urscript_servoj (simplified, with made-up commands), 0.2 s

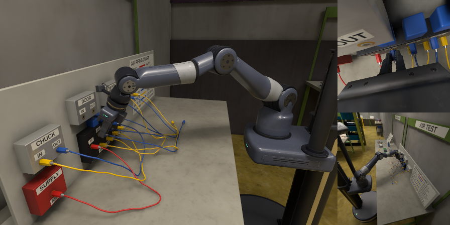R joints -33 67 26 -17 63 37, 719 355 126, 48 -1 -88, 1 -100 1, 13. Torso joints 505. Base. Camera 348 935 458, 20 -91 -37, -98 -22 0
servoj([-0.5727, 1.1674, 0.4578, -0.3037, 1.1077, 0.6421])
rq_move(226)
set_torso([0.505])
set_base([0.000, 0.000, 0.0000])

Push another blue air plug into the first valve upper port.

servoj([-0.5662, 1.1881, 0.4187, -0.3023, 1.1076, 0.6346])
rq_move(255)
set_base([0.000, 0.000, -0.0002])
